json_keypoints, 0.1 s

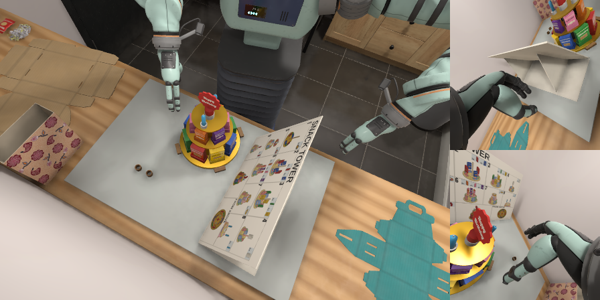R 436 -197 286, 4 2 -100, 98 19 4, 81, tips 12 -10 103, 20 89 104, 5 90 105. L 461 288 240, 0 0 -100, -71 71 0, 25, tips 12 -21 104, 20 -58 105, 5 -58 105. Base. Camera 830 -10 825, -43 -5 -90, -20 98 4
{"right": {"points": [432.0, -199.7, 406.3, 387.1, -206.2, 284.3, 485.8, -187.5, 288.5], "thumb": [12.3, -10.5, 103.1], "index": [19.9, 89.2, 104.2], "middle": [5.4, 89.5, 105.2]}, "left": {"points": [460.5, 288.3, 359.7, 444.9, 304.2, 239.7, 476.5, 272.5, 239.7], "thumb": [12.4, -20.7, 104.3], "index": [20.4, -58.0, 105.3], "middle": [5.2, -58.2, 105.3]}, "base": [0.0, 0.0, 0.000]}

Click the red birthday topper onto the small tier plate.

{"right": {"points": [440.3, -231.2, 391.1, 396.3, -248.9, 269.9, 489.1, -210.0, 272.3], "thumb": [12.4, -10.9, 103.5], "index": [19.8, 89.0, 104.3], "middle": [5.4, 89.2, 105.0]}, "left": {"points": [460.1, 288.9, 359.8, 444.4, 304.9, 239.8, 476.0, 273.2, 239.8], "thumb": [12.5, -20.8, 104.3], "index": [20.3, -58.1, 105.3], "middle": [5.2, -58.7, 105.3]}, "base": [0.0, 0.2, 0.000]}
